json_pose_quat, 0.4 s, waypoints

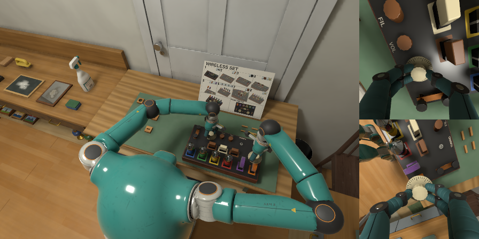R 331 -378 227, 1 -1 -100, 93 -38 1, 23, tips 0 -20 145, 12 20 147, -12 19 146. L 455 -135 96, 1 -1 -100, -94 34 -1, 21, tips 0 20 144, 12 -18 146, -12 -18 146. Base. Camera -133 -262 1118, 50 27 -82, 36 -93 -8
{"right": {"position": [0.331, -0.378, 0.227], "rotation": [0.005, 0.829, 0.559, 0.001], "gripper": 0.023, "thumb": [0.000, -0.020, 0.145], "index": [0.012, 0.020, 0.147], "middle": [-0.012, 0.019, 0.146]}, "left": {"position": [0.455, -0.135, 0.096], "rotation": [0.001, -0.576, 0.817, -0.007], "gripper": 0.021, "thumb": [0.000, 0.020, 0.144], "index": [0.012, -0.018, 0.146], "middle": [-0.012, -0.018, 0.146]}, "base": [0.000, 0.000, 0.000]}

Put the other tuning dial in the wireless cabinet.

{"right": {"position": [0.356, -0.365, 0.224], "rotation": [0.003, 0.854, 0.520, -0.003], "gripper": 0.008, "thumb": [0.000, -0.007, 0.141], "index": [0.012, 0.008, 0.143], "middle": [-0.012, 0.010, 0.143]}, "left": {"position": [0.456, -0.135, 0.097], "rotation": [0.002, -0.576, 0.817, -0.008], "gripper": 0.024, "thumb": [0.000, 0.023, 0.145], "index": [0.012, -0.020, 0.146], "middle": [-0.012, -0.020, 0.146]}}
